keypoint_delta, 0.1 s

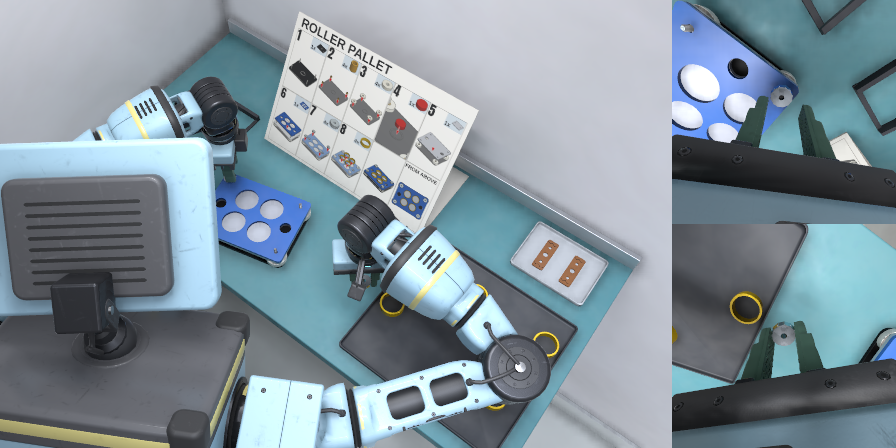R 32 1136 531, 0 100 0, -100 0 -4, 24. L -237 1157 798, 0 100 0, 0 0 100, 36. Base. Camera 1231, -2 87 50, 100 2 0

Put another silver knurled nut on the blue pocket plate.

R453500523476500503524500498 L499501501501501499501501499 B500500500
